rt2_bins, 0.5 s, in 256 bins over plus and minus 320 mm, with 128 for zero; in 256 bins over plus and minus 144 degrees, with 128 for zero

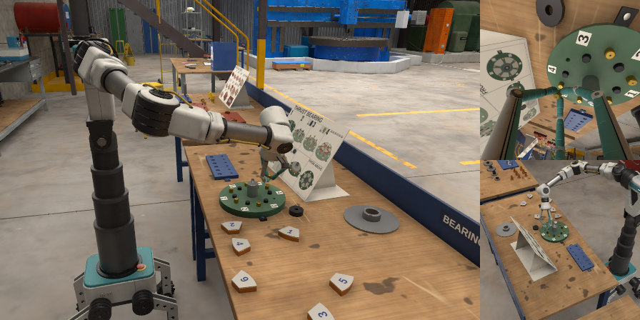R 570 -332 907, 18 50 -85, -94 34 0, 11, tips 0 -13 199, 7 4 199, -13 8 199. Base. Camera 124 -1410 1434, 28 89 -37, 96 -29 1

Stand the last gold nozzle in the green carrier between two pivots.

0 128 117 119 124 122 136 255 128 128 128 128 128 128 128 128 128 128 128 128
